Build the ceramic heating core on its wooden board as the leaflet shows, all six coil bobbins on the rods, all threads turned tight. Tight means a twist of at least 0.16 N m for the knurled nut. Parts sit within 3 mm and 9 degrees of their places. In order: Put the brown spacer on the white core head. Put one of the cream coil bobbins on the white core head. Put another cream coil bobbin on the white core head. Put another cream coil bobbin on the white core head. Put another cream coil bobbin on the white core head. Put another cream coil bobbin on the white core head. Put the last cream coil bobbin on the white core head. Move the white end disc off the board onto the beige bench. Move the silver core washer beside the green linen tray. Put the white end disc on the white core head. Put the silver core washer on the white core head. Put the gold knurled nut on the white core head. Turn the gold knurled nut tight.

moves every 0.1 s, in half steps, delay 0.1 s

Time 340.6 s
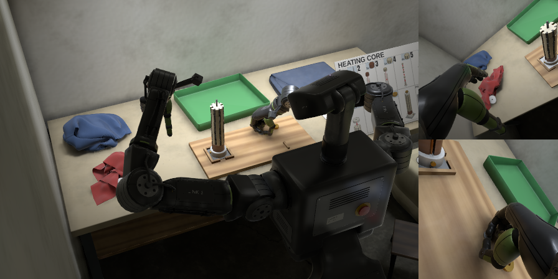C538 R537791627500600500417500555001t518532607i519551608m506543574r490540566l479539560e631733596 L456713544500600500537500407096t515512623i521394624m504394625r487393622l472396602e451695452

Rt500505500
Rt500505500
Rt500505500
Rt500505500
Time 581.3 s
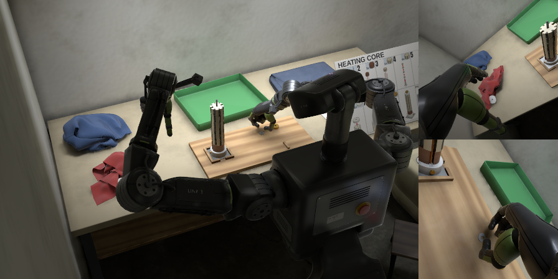C538 R538784627500600500417500555013t517527606i517568608m506543574r490540566l479539559e632728596 L456713543500600500537500407096t515512623i521394624m504394625r487393622l472396602e451694452

R501474498t500496500e497484500
hold
hold
R503498500
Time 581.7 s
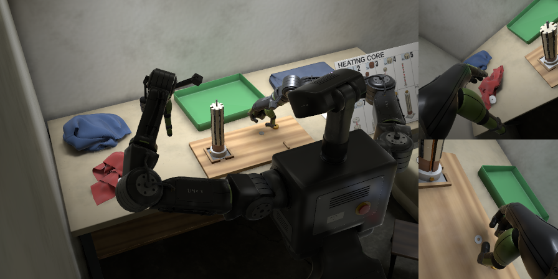C538 R537781627500600500417500555018t517524606i517570608m506543574r490540566l479539559e632726596 L456713544500600500537500407096t515512623i521394624m504394625r487393622l472396602e451694452

hold
R503506500
R504522498
R504536498
R504540498
R501534498
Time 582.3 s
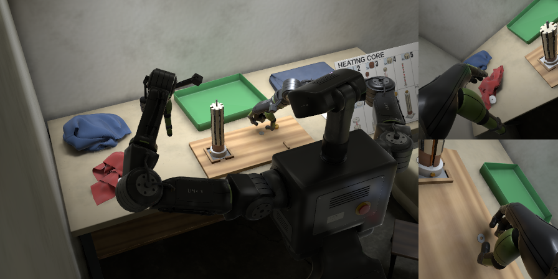C538 R538786627500600500417500555018t517524606i517570608m506543574r490540566l479539559e632730596 L456713544500600500537500407096t515512623i521394624m504394625r487393622l472396602e451694452

R501524498
R503514500
hold
hold
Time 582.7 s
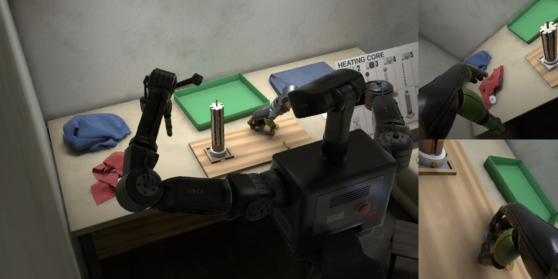C538 R538791627500600500417500555018t517524606i517570608m506543574r490540566l479539559e632732596 L456713543500600500537500407096t515512623i521394624m504394625r487393622l472396602e451694452

hold
Rt501505500i501495500
hold
Ri500495500
Rt500502500i500495500
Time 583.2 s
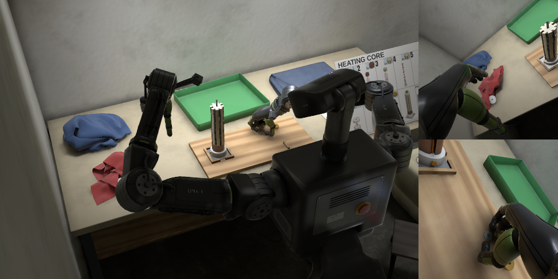C538 R538791627500600500417500555014t518527606i517567608m506543574r490540566l479539559e632732596 L456713544500600500537500407096t515512623i521394624m504394625r487393622l472396602e451694452

Ri501495500
Rt499497500i500495500
Rt499496500i500495500
Ri500495500
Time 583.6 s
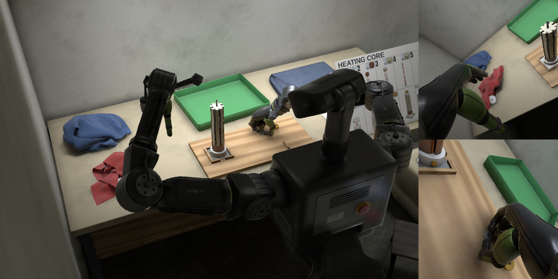C538 R538791627500600500417500555010t517527606i518561608m507543574r490540566l479539559e632732596 L456713544500600500537500407096t515512623i521394624m504394625r487393622l472396602e451694452

Ri501495500
Ri501495500
Ri501495500
Rt500501500i500499500
